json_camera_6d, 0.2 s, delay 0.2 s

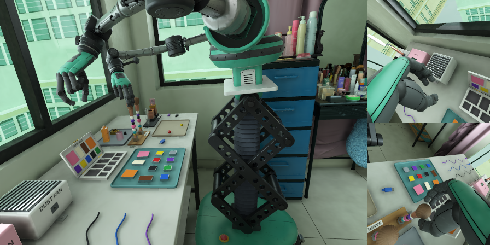R -243 -89 946, 9 93 34, 45 27 -85, 37, tips 15 21 124, 24 73 125, 6 73 125, -10 40 66, -22 39 60. L -321 -70 645, 7 94 34, 64 -30 70, 24, tips 15 -27 125, 24 -67 126, 6 -67 125, -10 -40 66, -21 -39 60. Base. Camera 414, -8 -94 -34
{"right": {"position": [-0.243, -0.089, 0.946], "rotation": [0.890, -0.234, 0.391, 0.445, 0.270, -0.853], "gripper": 0.037, "thumb": [0.015, 0.021, 0.124], "index": [0.024, 0.073, 0.125], "middle": [0.006, 0.073, 0.125], "ring": [-0.010, 0.040, 0.066], "little": [-0.022, 0.039, 0.060]}, "left": {"position": [-0.321, -0.070, 0.645], "rotation": [-0.761, -0.165, 0.627, 0.644, -0.304, 0.701], "gripper": 0.024, "thumb": [0.015, -0.027, 0.125], "index": [0.024, -0.067, 0.126], "middle": [0.006, -0.067, 0.125], "ring": [-0.010, -0.040, 0.066], "little": [-0.021, -0.039, 0.060]}, "base": [0.000, 0.000, 0.000]}

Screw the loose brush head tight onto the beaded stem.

{"right": {"position": [-0.243, -0.090, 0.948], "rotation": [0.896, -0.232, 0.380, 0.435, 0.281, -0.855], "gripper": 0.025, "thumb": [0.015, 0.027, 0.124], "index": [0.024, 0.067, 0.125], "middle": [0.006, 0.067, 0.125], "ring": [-0.010, 0.040, 0.066], "little": [-0.021, 0.039, 0.060]}, "left": {"position": [-0.320, -0.071, 0.646], "rotation": [-0.761, -0.165, 0.627, 0.645, -0.304, 0.702], "gripper": 0.025, "thumb": [0.015, -0.027, 0.125], "index": [0.024, -0.067, 0.126], "middle": [0.006, -0.067, 0.125], "ring": [-0.010, -0.040, 0.065], "little": [-0.021, -0.039, 0.060]}, "base": [0.000, 0.000, 0.000]}
